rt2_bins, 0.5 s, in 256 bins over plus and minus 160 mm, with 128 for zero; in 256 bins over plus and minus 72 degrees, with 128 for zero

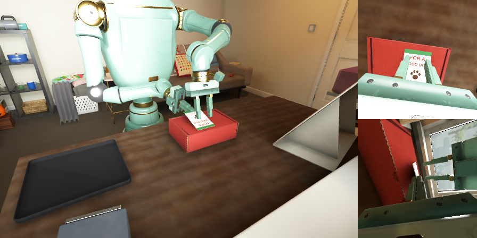R 481 -13 97, 98 4 -21, 21 -3 98, 0. L 566 -22 114, 25 -6 -97, -24 -97 -1, 35. Base. Camera 1007 -458 404, -72 53 -45, 59 81 0

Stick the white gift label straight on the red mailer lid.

0 127 128 124 128 128 128 222 131 126 104 128 129 126 173 128 128 128
